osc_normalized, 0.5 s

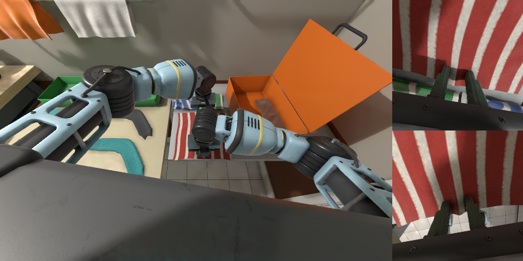R 396 18 794, -1 -1 -100, 18 -98 1, 28. L 609 50 793, 1 0 -100, -18 98 0, 29. Base. Head 9 57. Camera 177 11 1309, 54 9 -84, 16 -99 0

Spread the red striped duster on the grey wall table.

[-0.002, -0.001, 0.006, 0.008, 0.000, 0.000, 0.57, 0.000, 0.000, 0.000, 0.007, -0.006, 0.001, 0.59, 0.000, 0.000, 0.000, 0.000, 0.000]
